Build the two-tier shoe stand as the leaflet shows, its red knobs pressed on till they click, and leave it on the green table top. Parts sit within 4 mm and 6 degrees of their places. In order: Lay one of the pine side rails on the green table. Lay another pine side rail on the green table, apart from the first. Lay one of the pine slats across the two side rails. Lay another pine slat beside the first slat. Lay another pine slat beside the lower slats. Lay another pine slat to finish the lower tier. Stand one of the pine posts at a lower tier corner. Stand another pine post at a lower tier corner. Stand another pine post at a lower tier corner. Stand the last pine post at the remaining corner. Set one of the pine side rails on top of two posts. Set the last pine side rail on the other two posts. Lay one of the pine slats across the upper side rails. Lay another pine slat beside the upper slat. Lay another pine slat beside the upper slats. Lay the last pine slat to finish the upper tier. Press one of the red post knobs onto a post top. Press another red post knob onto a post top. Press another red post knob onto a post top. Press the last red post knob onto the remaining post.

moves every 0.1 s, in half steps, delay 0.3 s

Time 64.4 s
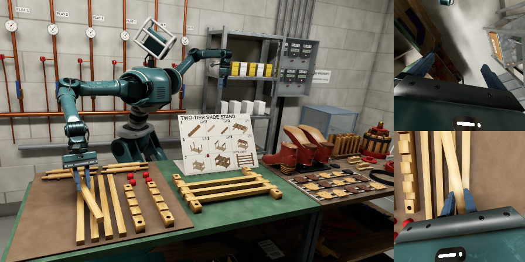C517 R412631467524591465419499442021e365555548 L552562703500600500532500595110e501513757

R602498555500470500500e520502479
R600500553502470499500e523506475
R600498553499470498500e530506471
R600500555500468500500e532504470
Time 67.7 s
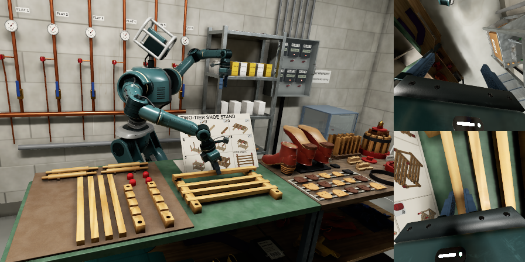C517 R537639536538591515537500407021e445565524 L552562703500600500532500595110e501513757

R500516500
hold
hold
hold
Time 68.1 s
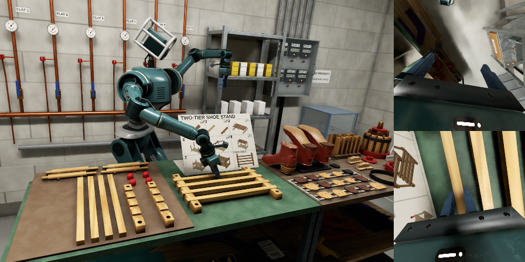C517 R537645536539591516537501407021e445567524 L552562703500600500532500595110e501513757

R500500500
hold
hold
hold
R502502499500500500513
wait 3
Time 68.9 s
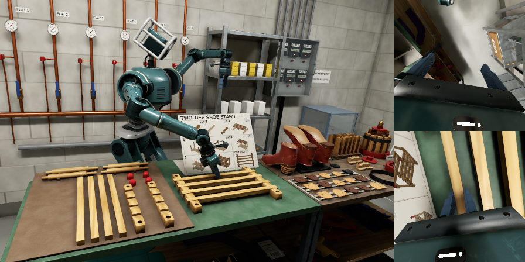C517 R537645536539591516537501407021e445567524 L552562703500600500532500595110e501513757

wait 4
R500496500 L500496500
R500484500e500484500 L500486500e500486500
R500468500e500468500 L500468500e500468500
R500454500e498456501 L500454500e500456500
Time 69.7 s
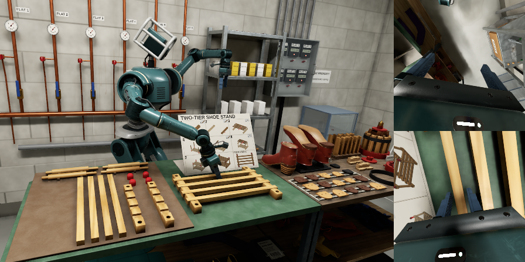C517 R537645535539591516537501407034e446567524 L552562703500600500532500595110e501513757

R498450501e497454499 L500450500e499454498
R500452500e497456499 L500454500e499456498
R500464500e500460500 L500464500e501460502
R500482500e503474501 L500482500e501474504
